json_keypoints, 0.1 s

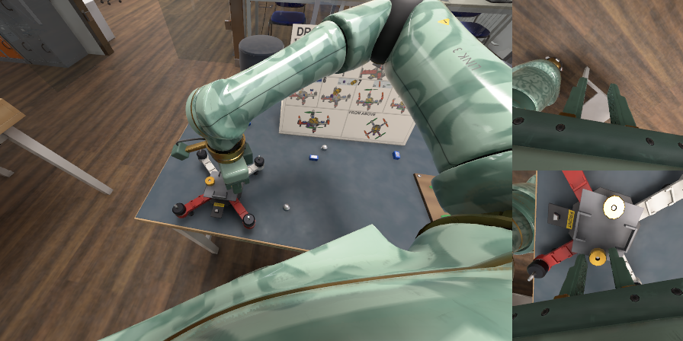R 367 -44 67, -1 0 -100, 100 0 -1, 33. L 437 519 121, 0 0 -100, 100 3 0, 31. Base. Head -20 57. Camera 157 -24 439, 51 -19 -84, -34 -94 0
{"right": {"points": [368.6, -44.2, 186.5, 341.1, -44.4, 66.8, 393.6, -44.2, 66.2]}, "left": {"points": [437.0, 519.1, 241.4, 462.9, 519.9, 121.5, 411.9, 518.3, 121.3]}, "base": [0.0, 0.0, 0.000], "head": [-0.350, 0.999]}

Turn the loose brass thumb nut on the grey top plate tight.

{"right": {"points": [367.9, -42.7, 186.0, 344.3, -56.9, 66.3, 389.5, -30.2, 65.7]}, "left": {"points": [436.9, 519.2, 241.4, 462.8, 520.1, 121.5, 411.8, 518.5, 121.3]}, "base": [0.0, 0.1, 0.000]}
